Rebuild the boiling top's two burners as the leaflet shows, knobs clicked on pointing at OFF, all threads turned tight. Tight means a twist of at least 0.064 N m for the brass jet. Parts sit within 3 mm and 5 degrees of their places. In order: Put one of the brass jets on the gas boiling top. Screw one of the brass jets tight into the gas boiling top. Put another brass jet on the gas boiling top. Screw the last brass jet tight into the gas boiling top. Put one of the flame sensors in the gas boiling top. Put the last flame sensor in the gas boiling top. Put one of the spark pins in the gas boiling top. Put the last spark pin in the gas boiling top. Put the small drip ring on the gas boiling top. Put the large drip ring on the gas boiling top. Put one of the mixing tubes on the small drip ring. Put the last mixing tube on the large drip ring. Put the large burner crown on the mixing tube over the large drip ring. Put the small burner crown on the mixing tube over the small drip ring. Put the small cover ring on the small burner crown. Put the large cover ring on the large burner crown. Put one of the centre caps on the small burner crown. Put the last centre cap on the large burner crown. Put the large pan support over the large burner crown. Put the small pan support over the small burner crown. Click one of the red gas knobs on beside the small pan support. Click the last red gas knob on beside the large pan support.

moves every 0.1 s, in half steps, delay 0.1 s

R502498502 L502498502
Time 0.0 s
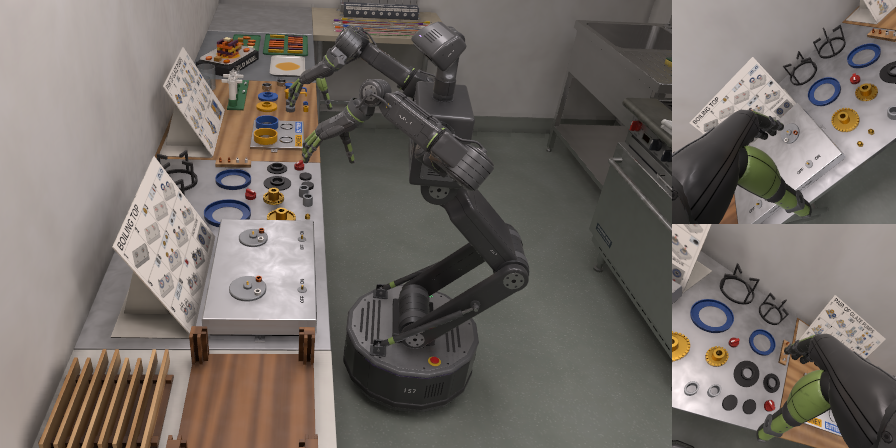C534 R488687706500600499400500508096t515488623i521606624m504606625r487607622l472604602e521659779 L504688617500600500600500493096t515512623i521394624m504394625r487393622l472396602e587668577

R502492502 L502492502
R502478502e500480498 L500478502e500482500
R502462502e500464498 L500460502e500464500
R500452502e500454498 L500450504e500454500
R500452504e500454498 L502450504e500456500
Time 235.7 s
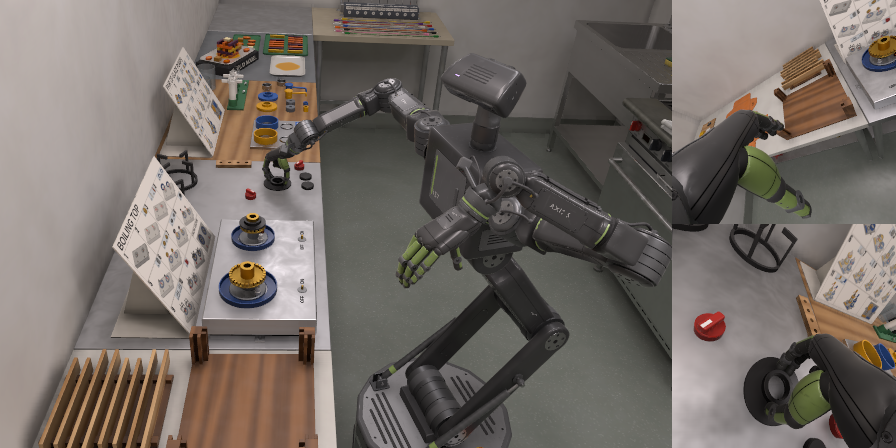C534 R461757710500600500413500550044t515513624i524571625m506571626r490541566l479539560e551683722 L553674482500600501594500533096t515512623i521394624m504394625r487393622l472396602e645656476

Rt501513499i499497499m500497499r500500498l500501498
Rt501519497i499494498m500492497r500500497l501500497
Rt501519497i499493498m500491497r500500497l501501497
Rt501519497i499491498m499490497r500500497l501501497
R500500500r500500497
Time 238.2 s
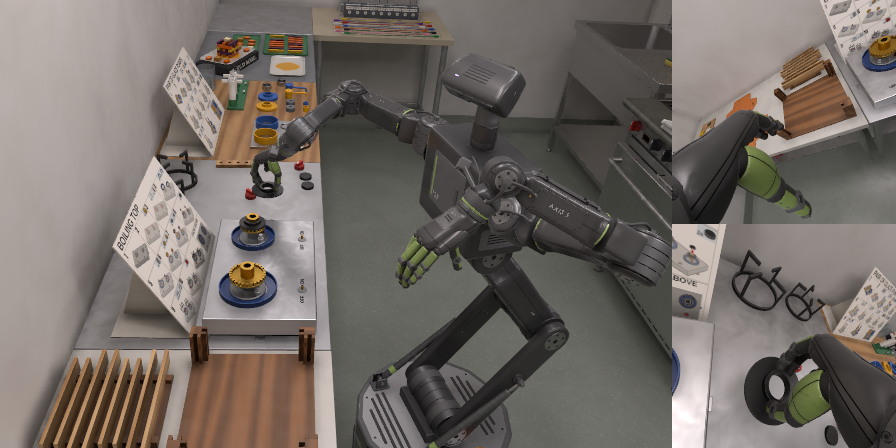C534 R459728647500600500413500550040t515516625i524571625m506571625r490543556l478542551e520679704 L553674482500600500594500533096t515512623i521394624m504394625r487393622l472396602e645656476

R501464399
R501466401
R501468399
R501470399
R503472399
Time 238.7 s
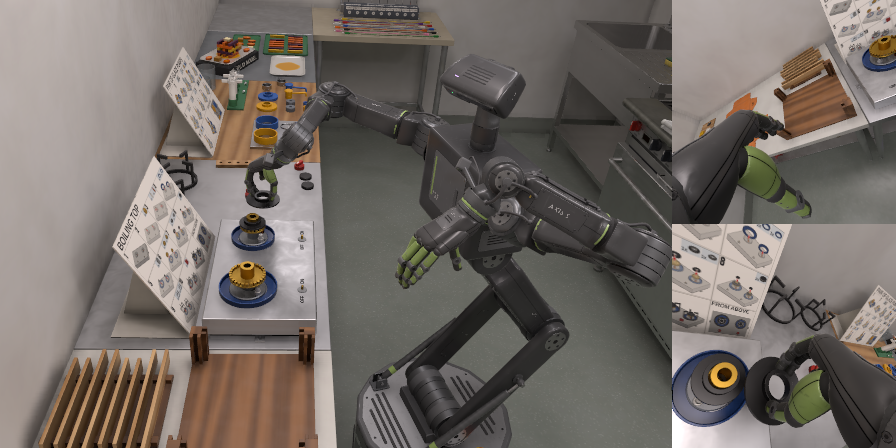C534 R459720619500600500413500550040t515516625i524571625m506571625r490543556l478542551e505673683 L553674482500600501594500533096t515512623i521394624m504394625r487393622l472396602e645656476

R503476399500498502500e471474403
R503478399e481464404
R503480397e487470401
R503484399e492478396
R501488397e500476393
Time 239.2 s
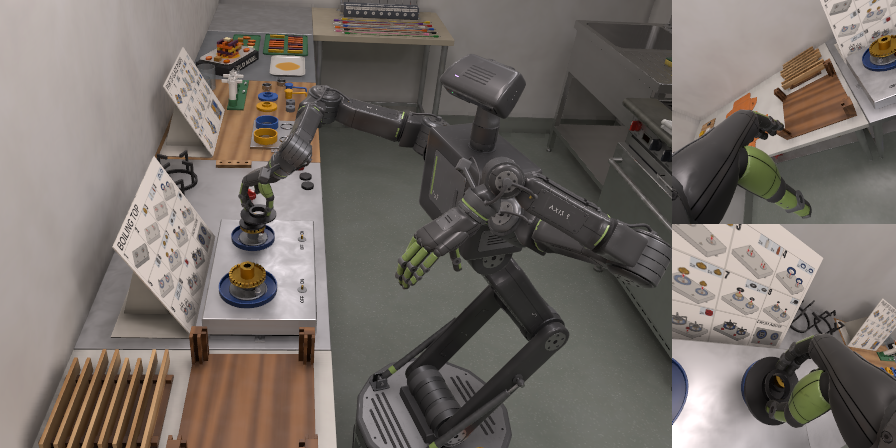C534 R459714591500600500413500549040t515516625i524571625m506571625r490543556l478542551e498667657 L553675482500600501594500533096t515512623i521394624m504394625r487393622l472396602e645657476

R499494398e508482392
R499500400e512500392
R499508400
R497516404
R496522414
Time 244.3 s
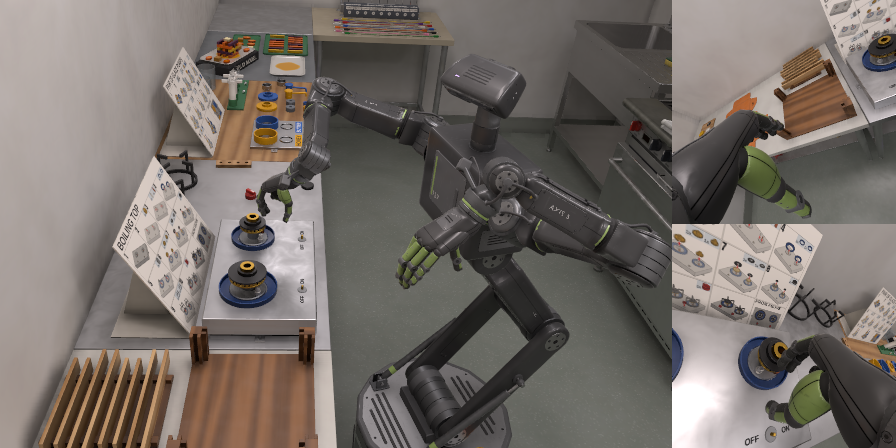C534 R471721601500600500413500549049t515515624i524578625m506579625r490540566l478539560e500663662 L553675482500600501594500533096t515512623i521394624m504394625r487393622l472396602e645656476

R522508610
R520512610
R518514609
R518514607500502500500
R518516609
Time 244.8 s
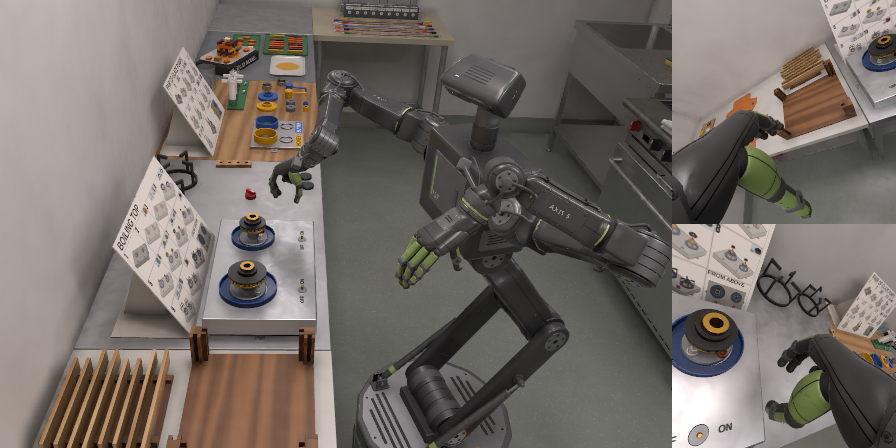C534 R476725630500600500413500549049t515515624i524579625m506579625r490540566l478539560e510667690 L553674482500600501594500533096t515512623i521394624m504394625r487393622l472396602e645657476

R516518607
R514522605
R514522605
R514524605
R512526605
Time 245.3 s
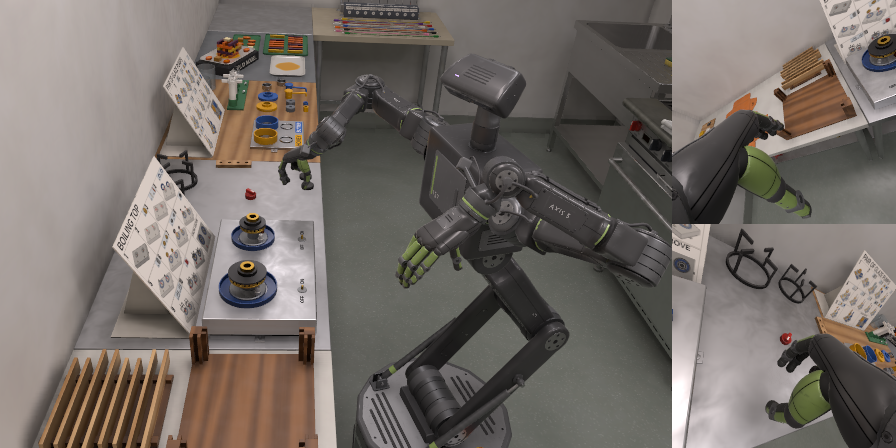C534 R480730659500600500413500549049t515515624i524579625m506579625r490540566l478539560e533678714 L553674482500600501594500533096t515512623i521394624m504394625r487393622l472396602e645657476

R512528605
R510530604
R510530604
R507532602e592532516
R507534600498500502500
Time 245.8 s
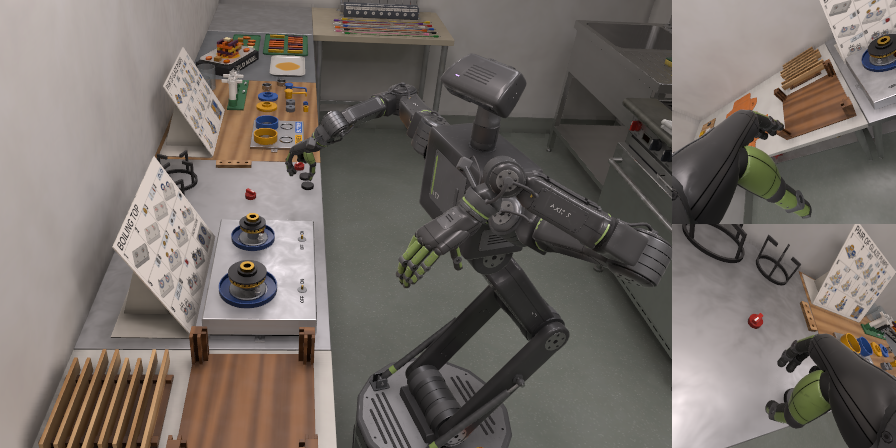C534 R483739688500600500413500549049t515515624i524579625m506579625r490540566l478539560e561687725 L553674482500600501594500533096t515512623i521394624m504394625r487393622l472396602e645657476

R505538600
R505540602
R503542596e544508499
R502542588e528512497
R499534566
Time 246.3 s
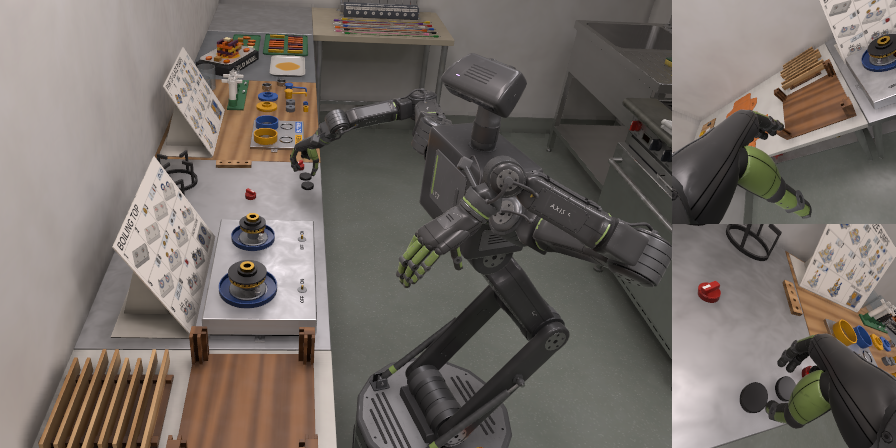C534 R484749715499600499413500549049t515515624i524579625m506579625r490540566l478539560e578692726 L554674482500600501594500533096t515512623i521394624m504394625r487393622l472396602e645657476

R501524546
R500512522
hold
hold
hold
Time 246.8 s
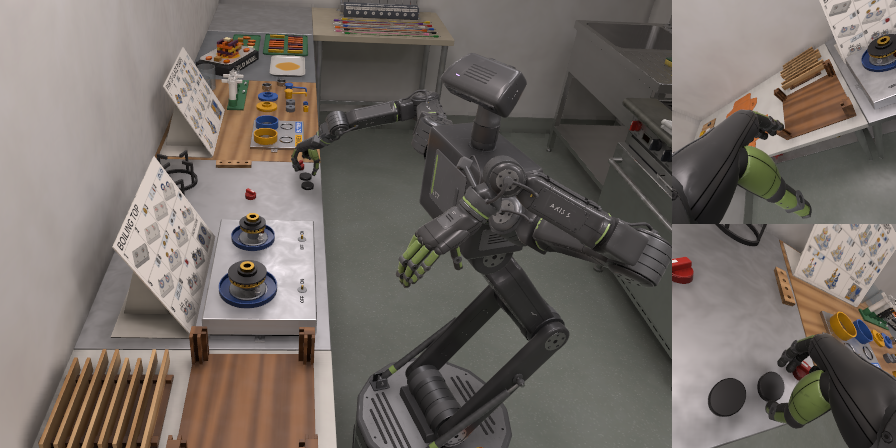C534 R485754723499600499413500549049t515515624i524579625m506579625r490540566l478539560e581692726 L553674483500600500594500533096t515512623i521394624m504394625r487393622l472396602e645657476

R498498498
hold
R496498496
R495498494
hold
R498500498
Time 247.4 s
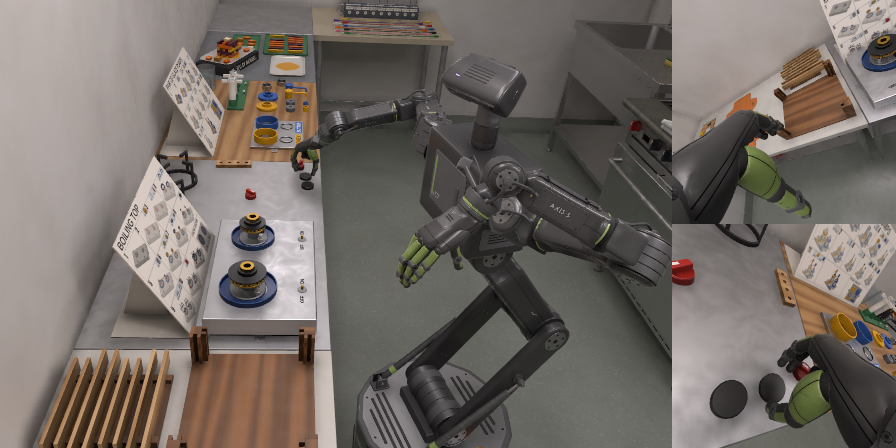C534 R484754723499600500413499549049t515515624i524579625m506579625r490540566l478539560e580692726 L553674483500600500594500533096t515512623i521394624m504394625r487393622l472396602e645657476

hold
hold
R500504500
R500512500
R500518500
R500520500t500501500i500499500m500499500
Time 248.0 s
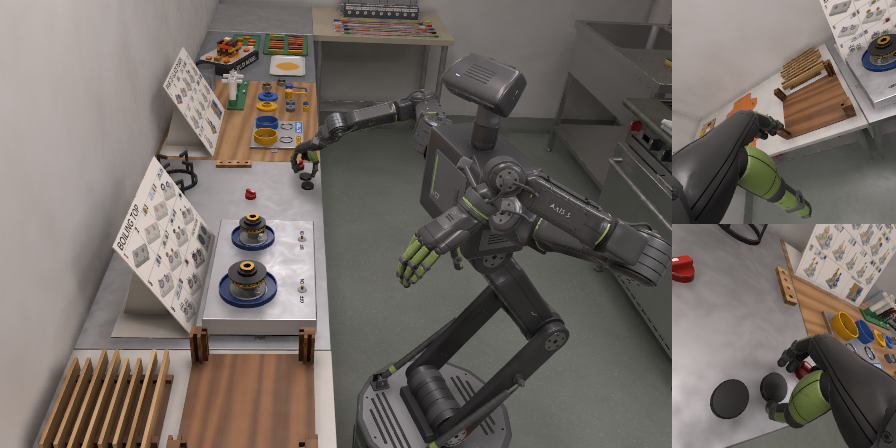C534 R484756723499600500413499549049t515515624i524579625m506579625r490540566l478539560e580692726 L553674482500600500594500533096t515512623i521394624m504394625r487393622l472396602e645657476

R500516500t500505500i500495500m500496500
R500508498
Ri500495500m500496500
R500504498502500498500t500504500i500495500m500496500
Rt500504500i500495500m500496500
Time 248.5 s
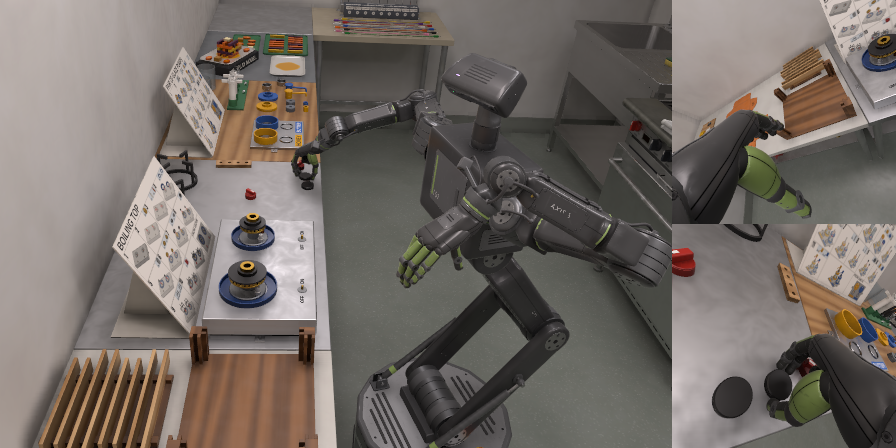C534 R484758723499600500413499549041t515518624i524574626m506574625r490540566l478539560e579692726 L554674482500600501594500533096t515512623i521394624m504394625r487393622l472396602e645657476

Rt500499500i500494500m500496500
Ri500497500m500501500
Rt501505499m500499499
Rt501511499i499497499m500497499r500500498l501500498
Rt501514498i499495499m500495499r500500497
Rt501512498r500500497l501500497
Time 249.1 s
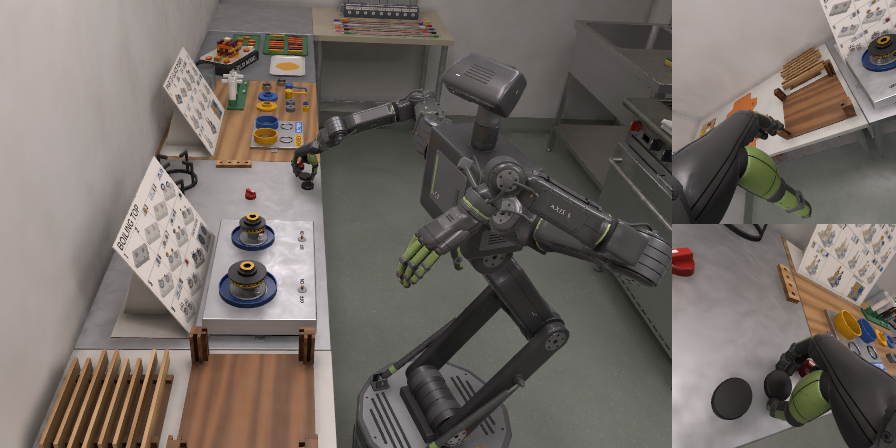C534 R484758723499600500413499549038t515519624i524572626m506572625r490540565l479539559e579692726 L554674482500600501594500533096t515512623i521394624m504394625r487393622l472396602e645657476

Ri499493499m500494499r500500497
R500500500500500500500r500500497l500500498e506506499
Rr500500497l500500498e506506499
R500498500
R500492498t500512498r500501497l500501498
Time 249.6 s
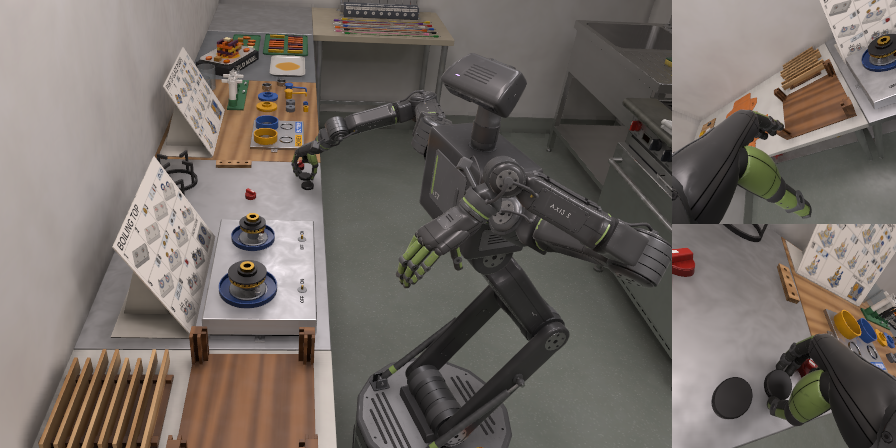C534 R484758723499600500413499549037t515520624i524571626m506572625r490540561l479540555e579693726 L553674482500600501594500533096t515512623i521394624m504394625r487393622l472396602e645657476

R498484498
R497474490r500501498l500501498
R493470477
R487464455r499501498l500501498
R482456434e474502501
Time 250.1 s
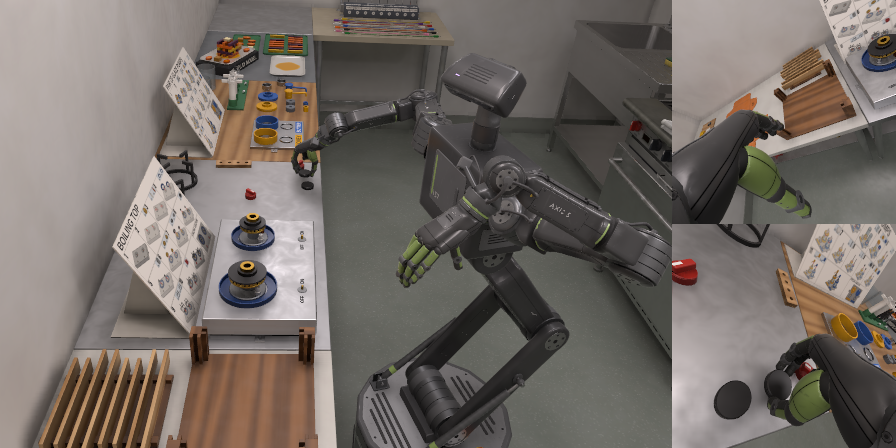C534 R484754721499600500413499550037t515520624i524571626m506572625r490541558l478541552e579692726 L553674483500600500594500533096t515512623i521394624m504394625r487393622l472396602e645657476

R479450420
R474448414
R474450410
R476452408
R476454408
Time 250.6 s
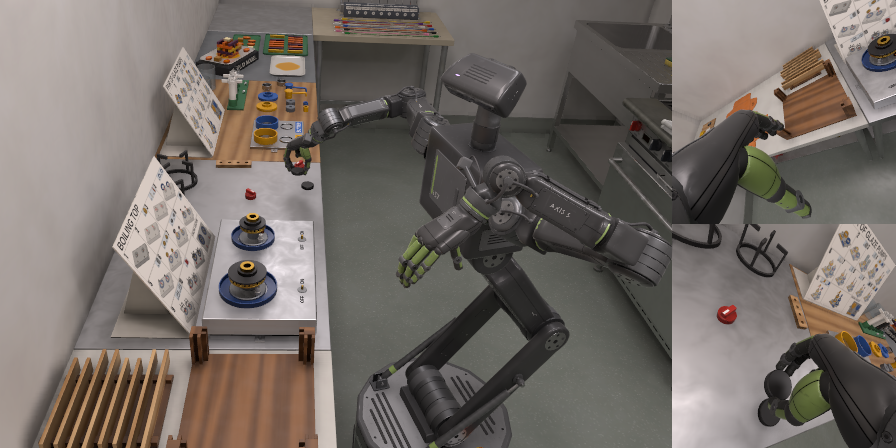C534 R478741700499600500413499549037t515520624i524571626m506572625r490542556l478542551e567689726 L553674482500600500594500533096t515512623i521394624m504394625r487393622l472396602e645656476

R474456408
R474456408
R473458406
R473460406
R473462406e414458453
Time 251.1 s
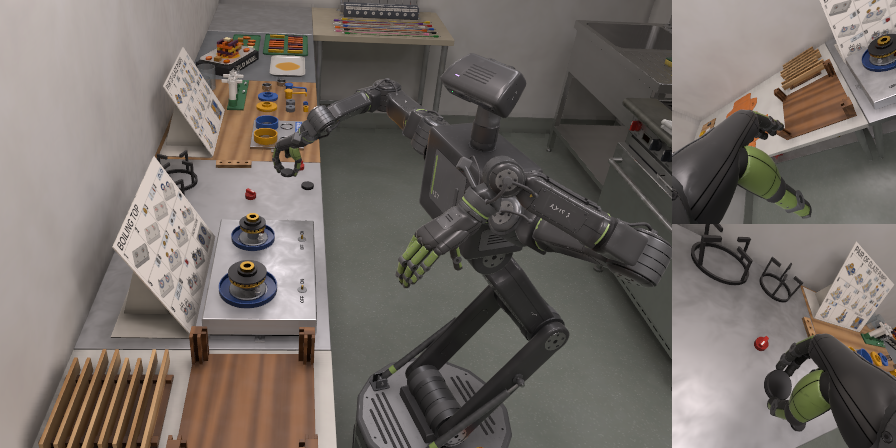C534 R471730675499600500413499550037t515520624i524571626m506572625r490542556l478542551e545682720 L553674482500600500594500533096t515512623i521394624m504394625r487393622l472396602e645656476

R475466406e415456445
R475466406
R475472402
R473474402
R473476402
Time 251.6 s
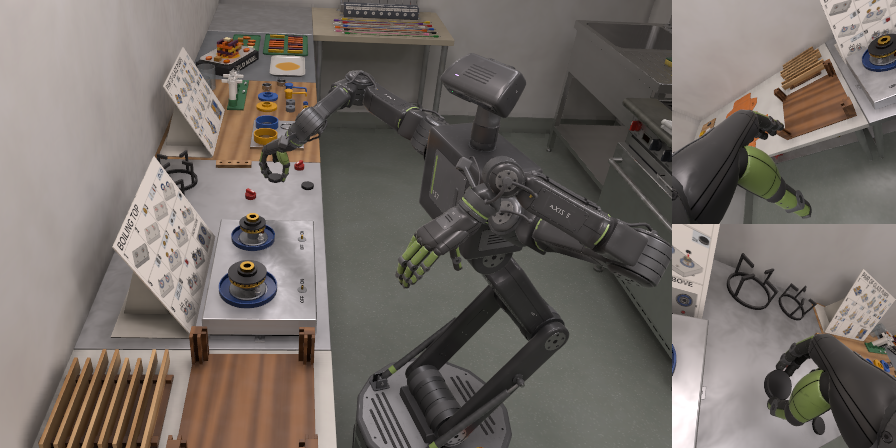C534 R464721649499600500413499550037t515520624i524571626m506572625r490542556l478542551e522672705 L553674482500600500594500533096t515512623i521394624m504394625r487393622l472396602e645656476

R475480402
R477488402
R477494400500500502500e451478407
R477502404
R478512410
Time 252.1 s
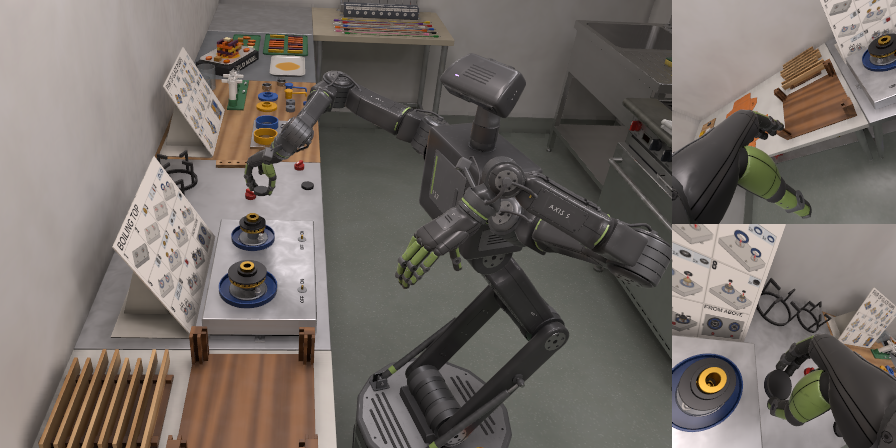C534 R457717622499600500413499550037t515520624i524571626m506572625r490542556l478542551e506665682 L553675482500600501594500533096t515512623i521394624m504394625r487393622l472396602e645657476

R484520427
R490522451
R497514476
hold
hold
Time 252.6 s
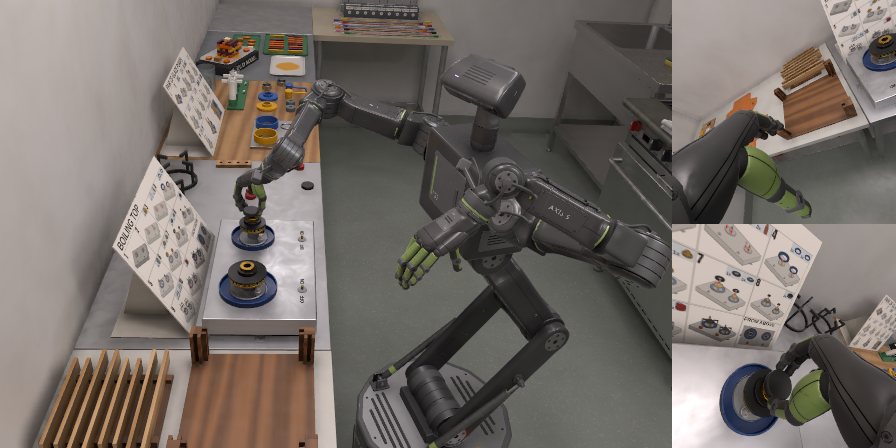C534 R453722605499600501413499550037t515520624i524571626m506572625r490542556l478542551e500666665 L553675482500600501594500533096t515512623i521394624m504394625r487393622l472396602e645657476

hold
hold
hold
hold
R503498506
hold
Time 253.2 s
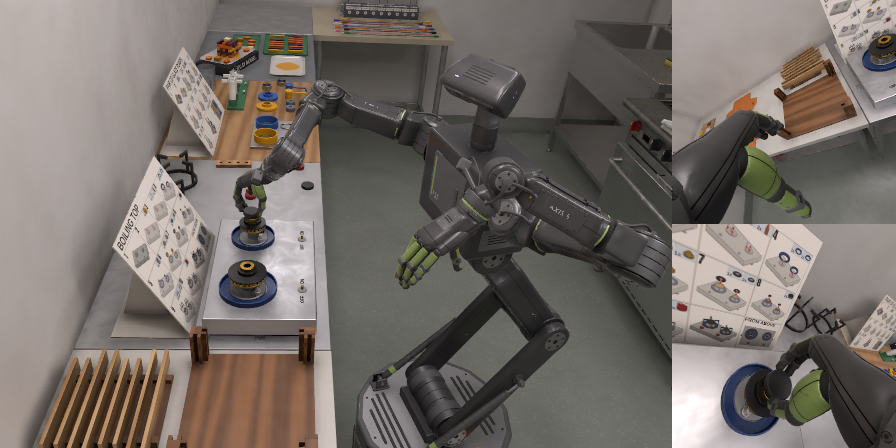C534 R453722605499600500413499549037t515520624i524571626m506572625r490542556l478542551e500666665 L553675482500600501594500533096t515512623i521394624m504394625r487393622l472396602e645657476

hold
R502498504
hold
R502498502
R504502500504500498500
R506506497508500497500
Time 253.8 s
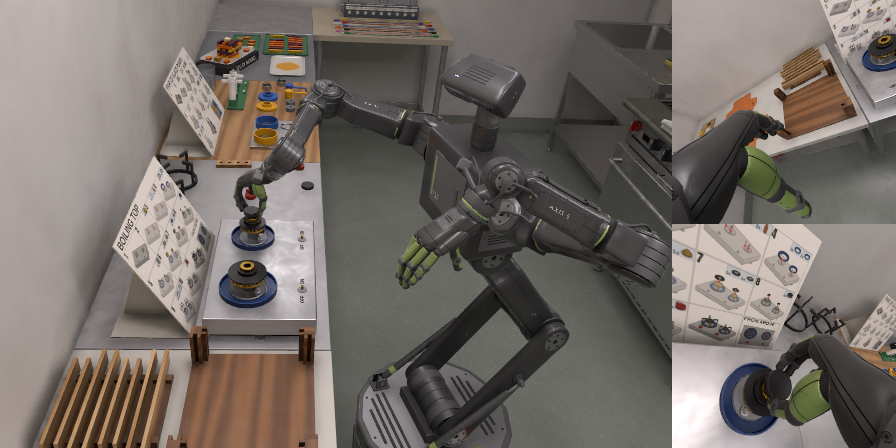C534 R453722605499600500413499549037t515520624i524571626m506572625r490542556l478542551e500666666 L553675482500600501594500533096t515512623i521394624m504394625r487393622l472396602e645657476

R506506497
R504506500502500500500
R502506502
R500504504t500511498m500493497r500501500
R500502502
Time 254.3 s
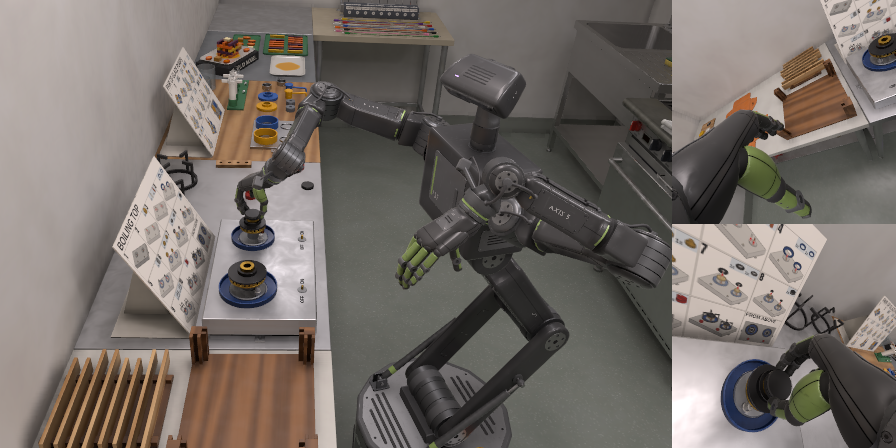C534 R454724604500600504413498549037t515520624i524571626m506572625r490542556l478542551e499666663 L553675482500600501594500533096t515512623i521394624m504394625r487393622l472396602e645657476

hold
R502500502
hold
hold
R502504504
R502510504t500509499i500495499m500496499
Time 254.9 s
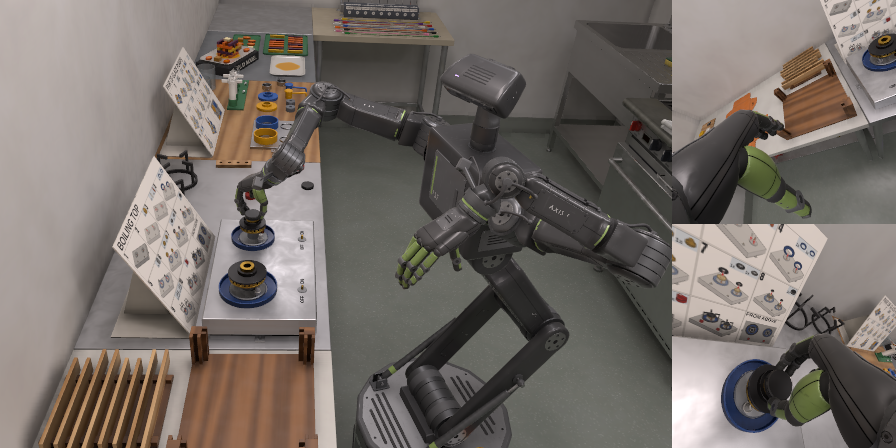C534 R454725604500600504413498550036t514520624i524571626m506571624r490543556l478542551e499667663 L553675482500600501594500533096t515512623i521394624m504394625r487393622l472396602e645657476

R502506504t500504500i500498500m500498500
R500496502t500499500i500501500m500501500
R502488502t500497500i499503500m500503500
R502482504498500500500t500496500i500504500m500503500
R502482504494500501500i500503500
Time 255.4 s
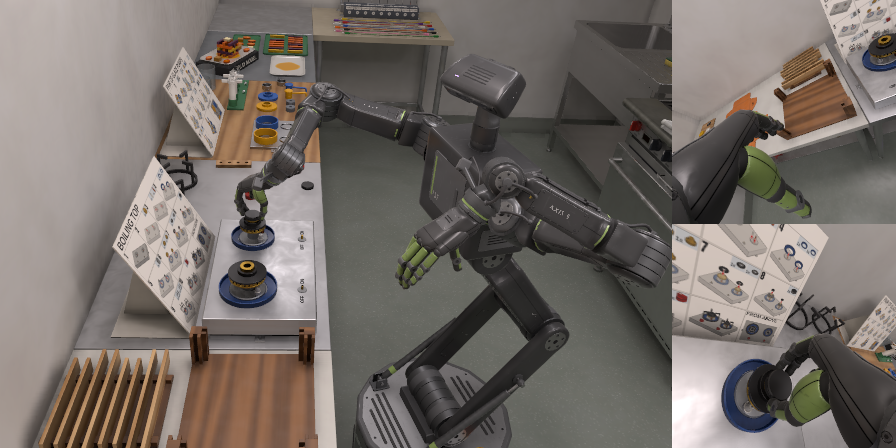C534 R454725604500600504413498549040t514518624i524573626m506573625r490543556l478542551e499667663 L553675482500600501594500533096t515512623i521394624m504394625r487393622l472396602e645657476

R504486504492500501500t501500500i500504500r500499502l500499501
Ri500502500m500501501r500497503l501497503
Rm500502501r500498506l501498505
R500498502t500506500i500494499m500496500r500499508l501499507
Rt500512500i500487500m500488500
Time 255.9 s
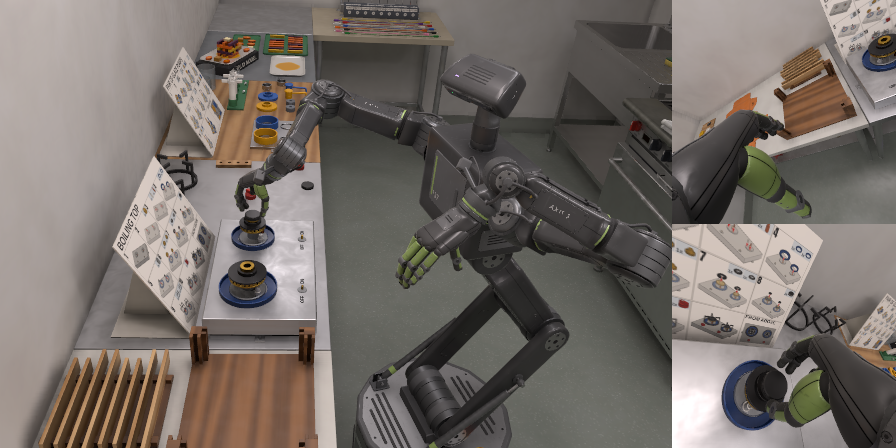C534 R455722604500600500413500549045t515516624i524577626m506576625r490540560l479539554e500666665 L553675482500600501594500533096t515512623i521394624m504394625r487393622l472396602e645657476

Rt500512500i500487500m500488500
Rt500511500i500492500m500493500
Rt500504499i500498499m500498499
Rt500504498i499497498m500498498r500501498l500500498
Rt501506498i499495499m500495499r500500497
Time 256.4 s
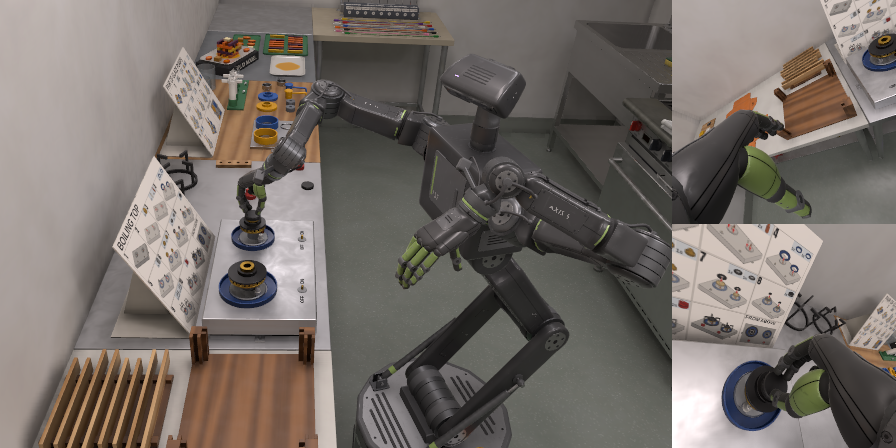C534 R454722604500600500413500549017t515531624i524563625m506564625r490540566l479539559e500666665 L553675482500600501594500533096t515512623i521394624m504394625r487393622l472396602e645657476

Rt501507498i499495499m500495499r500500497l501500497
Rt500496501i500503501m500502501r500500502l500500502
Rt500499501i500501501m500501501r500500502l500500502
Rt499495502i501502501m500501501r500500503l500500502
Rt500502500i500498500m500498500r500501500
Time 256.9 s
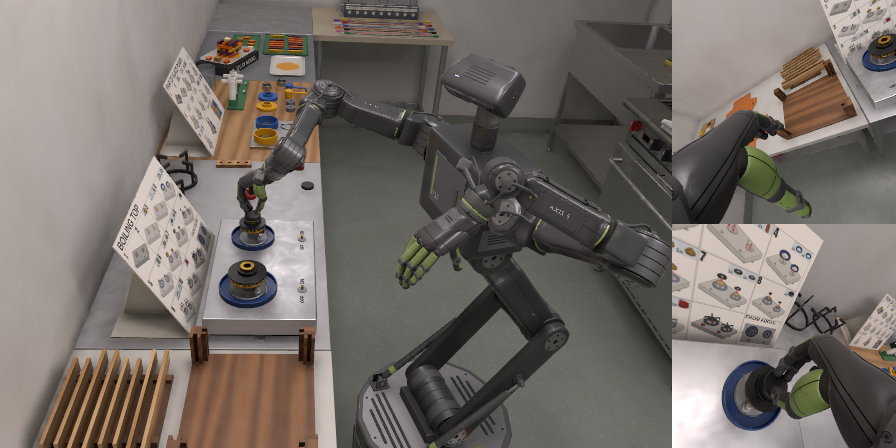C534 R455722604500600500413500549013t516533624i523562625m506561625r490540565l478539559e500666665 L553675482500600501594500533096t515512623i521394624m504394625r487393622l472396602e645657476

Rt500508498i500495498m500495498r500500497l501500497
R500506504t501510497i499494498m500495498r500500497
R500514504t499497501i500501501m500502501r500500502l500500501
R502518502t499493502i501504502r500500502l500500502
R502522504500500498500t499492503i501505502r500500502
R502526504t499493502i501505501m500503501r500500501l500500501
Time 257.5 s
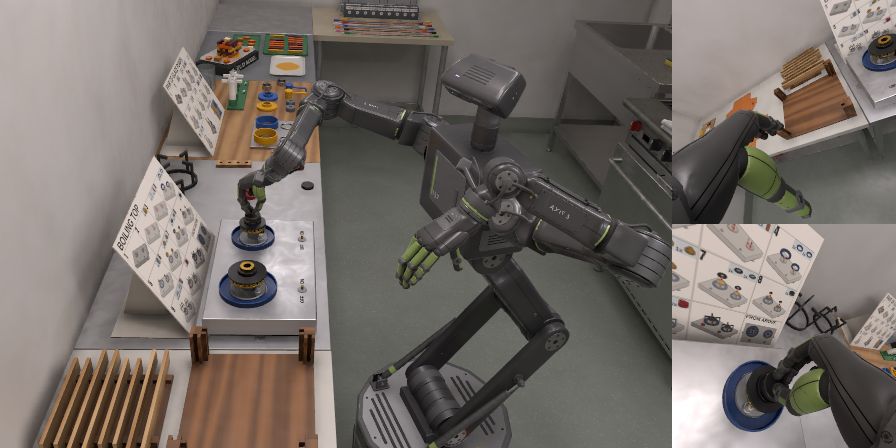C534 R454723604499600500413499550006t515538623i523557624m506559624r490540565l479539559e500667665 L553675482500600501594500533096t515512623i521394624m504394625r487393622l472396602e645657476

R502532504t499492502i501506501
R500534504t499491503i502507502
Rt499490503m500502502
Rt499488503i502507502m500502502
Rt499487503i501507502
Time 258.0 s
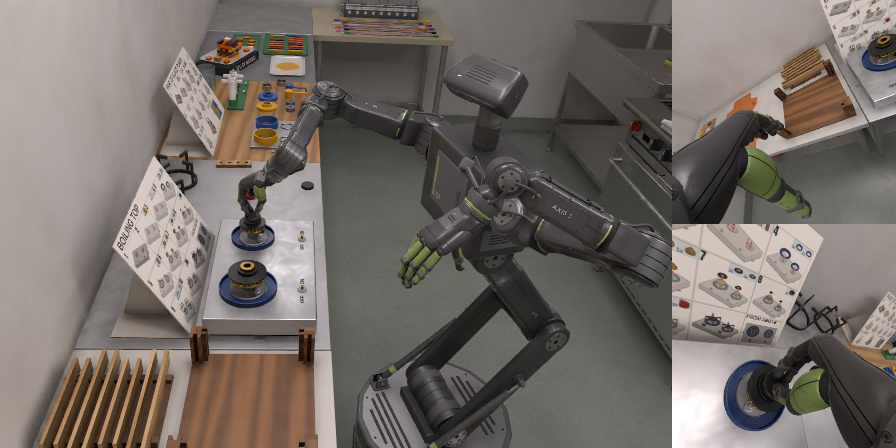C534 R454724604498600499413499550007t515538623i524559625m506560625r490540566l478539560e499667665 L554674482500600501594500533096t515512623i521394624m504394625r487393622l472396602e645656476

R500532504t499481503i501512502m500508502
R503508508502500498500t499473502i501520502m500516502
R508480515500502500500t499476502i501516502m501512502
R517474540500506500500t500478499i500522499m500520500
R527478565500508500500t501496499i499508499m500510499
R536490587500508500500t501502499i499501499m500504499
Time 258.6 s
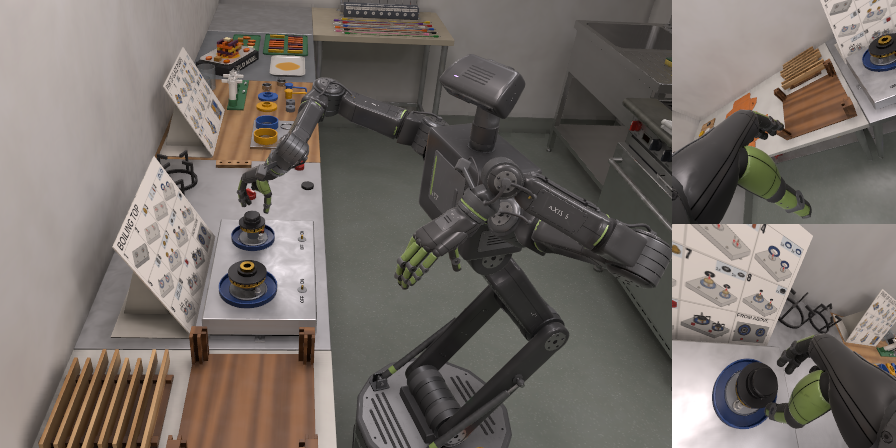C534 R457720610499600499415499552056t515510625i524583626m506580626r490540566l478539560e501666669 L553675482500600501594499533096t515512623i521394624m504394625r487393622l472396602e645656476

R539498596500508500500t500505500i500495500m500497499
R537508600500508500500i500496500
R535514599500508500500t500502500
R533518599502506498500i500499500
R533520597502506498500
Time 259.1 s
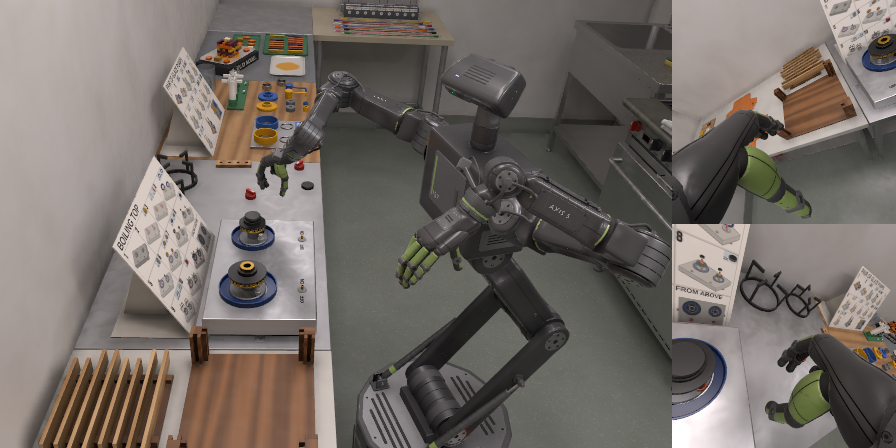C534 R466722635498600499419499558049t515515624i524579625m506579625r490540566l478539560e511668692 L553674482500600501594500533096t515512623i521394624m504394625r487393622l472396602e645657476

R533522595500506498500
R533526597500506500500
R531530595500506500500
R529534593500506500500
R529536593502506498500
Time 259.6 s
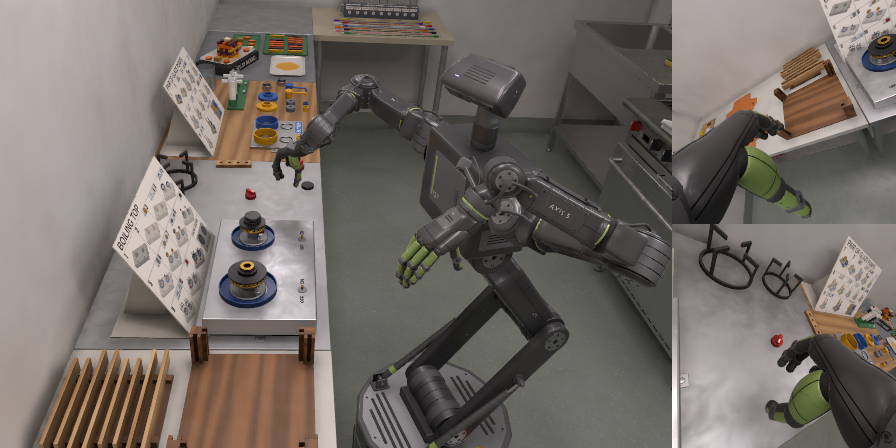C534 R475729661499600499422500563049t515515624i524579625m506579625r490540566l478539560e530677712 L553674482500600501594500533096t515512623i521394624m504394625r487393622l472396602e645657476

R528536591502506498500
R526540592500506500500
R524542590500506500500
R524544588500506500500e583528521
R524546586500506500500e580526517
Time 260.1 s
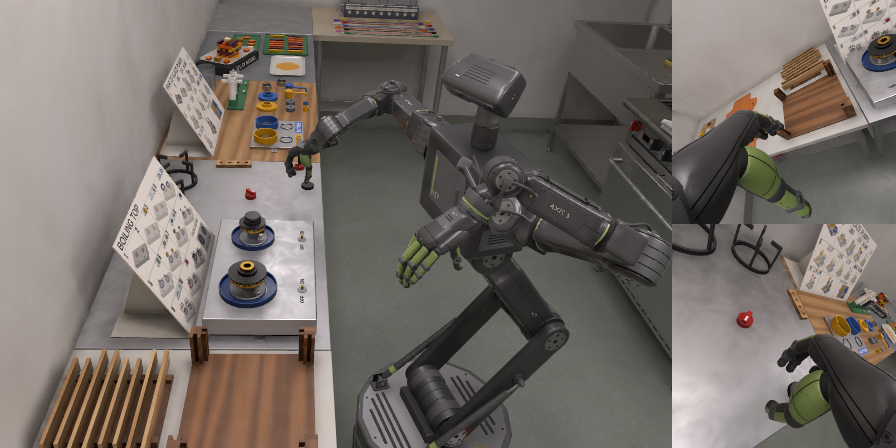C534 R482740686500600500426500567049t515515624i524579625m506579625r490540566l478539560e553685723 L553674482500600501594500533096t515512623i521394624m504394625r487393622l472396602e645657476

R521548582500506500500e570520510
R519548578502504500500e557512506
R515540561502504500500e543510503
R509528541e524504501
R502512520
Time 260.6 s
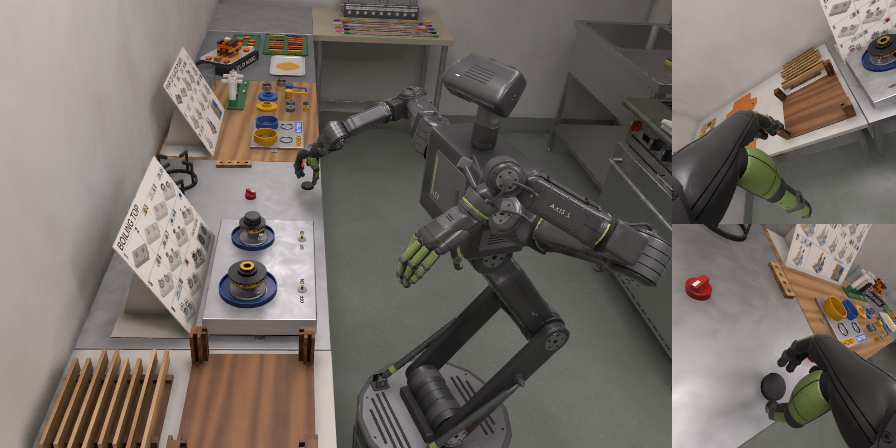C534 R487752706500600500428500570049t515515624i524579625m506579625r490540566l478539560e570690726 L554674483500600501594500533096t515512623i521394624m504394625r487393622l472396602e645657476

hold
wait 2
R500500498
hold
R498508496
R495516494
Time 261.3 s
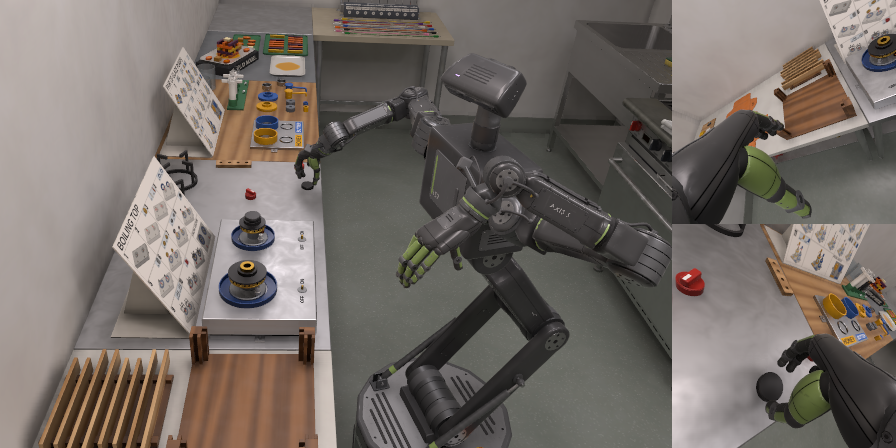C534 R487754708500600500429500570049t515515624i524579625m506579625r490540566l478539560e572690726 L553674482500600501594500533096t515512623i521394624m504394625r487393622l472396602e645657476

R496522496500502500500
R498522498t500504500i500495500m500496500
R498514500
R498506500t500504500i500495500m500496500
Rt500499500i500495500m500496500
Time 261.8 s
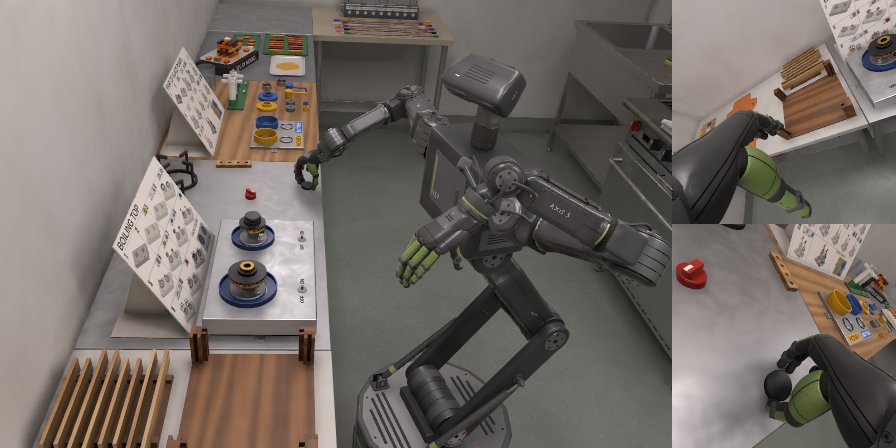C534 R487759707500600500429500571043t515518624i524575625m506576625r490540566l478539560e569689726 L553674482500600501594500533096t515512623i521394624m504394625r487393622l472396602e645657476

Ri500495500m500496500
Ri500494500m500496500
Ri500494500m500501500
Ri500494500
R502504498t500503500i500498499m500499500
Rt500508500i499496499m500496500r500500499l501500499
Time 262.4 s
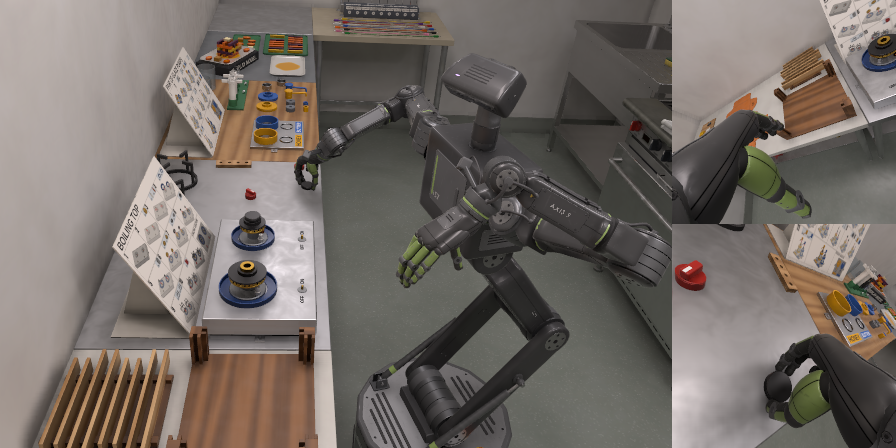C534 R486758707499600501429499571041t515516624i524570626m506573625r490540566l478539560e569689726 L553674482500600501594500533096t515512623i521394624m504394625r487393622l472396602e645657476

Rt501512499i499494499m500494499r500500497l501500497
Rt501512498i499493498m500495498
R500502500500500500500t501513498i499492498m500494498r500500497l501500497
R498500500r500500497
R498498500m500494499r500500497l501500498
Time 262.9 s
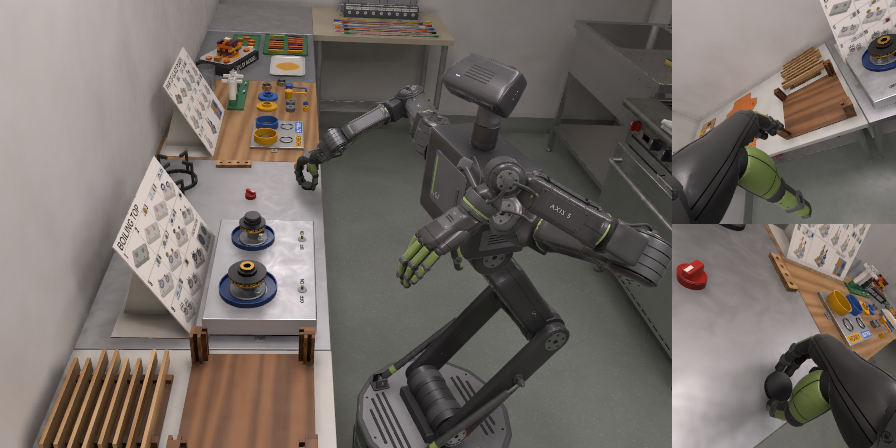C534 R487759707499600500429499571037t515518624i524569625m506571625r490540563l479539556e569689726 L554674482500600501594500533096t515512623i521394624m504394625r487393622l472396602e645657476

R498496500t501513498r500500497l500500498
R498488498t501509499i499495499m500496499r500500497l500500498
R500480496l500501498
R498480486500494500500r500501498
R495480472500488502500l500501499
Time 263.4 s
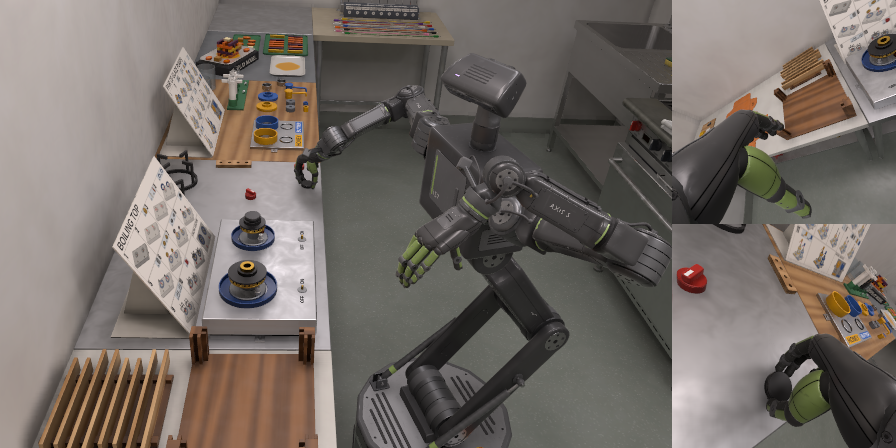C534 R486757707499600500429499571037t515518625i524569625m506570625r490540559l479539553e570689726 L553674482500600501594500533096t515512623i521394624m504394625r487393622l472396602e645657476

R492476447500482500500t501511498i499494499m500495499l500501499e484502498
R487470421500478500500t501513498r499501499e465498496
R483466403500478500500t501514498i499493499m500494498l500501499e449490496
R485466399500478500500t501513498e439486491
R485466399500478500500r500501499e432486485
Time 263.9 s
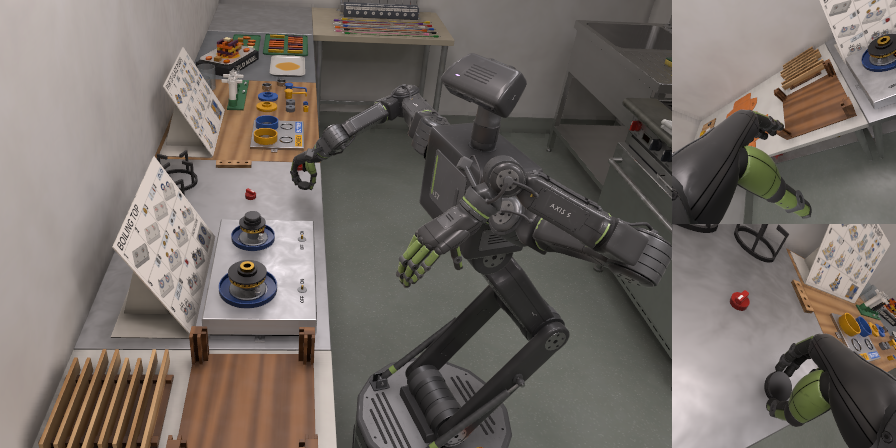C534 R484750691499600500419499558037t515518624i524569626m507571626r490541557l479541551e563688725 L554674482500600500594500533096t515512623i521394624m504394625r487393622l472396602e645656476

R487464401500478500500
R487464399500480500500
R487464399500480500500
R485464401500480500500
R485464399500480498500
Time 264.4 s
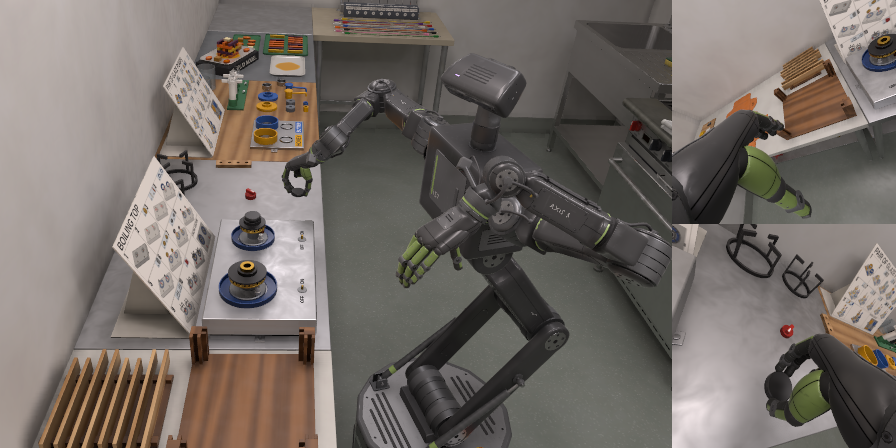C534 R480741664498600501409498541037t515518624i524569626m507570625r490542556l478541551e542682719 L553674482500600500594500533096t515512623i521394624m504394625r487393622l472396602e645657476

R487464401500480498500
R487464401498480500500
R485464401498480500500e433462439
R487464401500478500500e436460433
R485464403500478500500e444464430
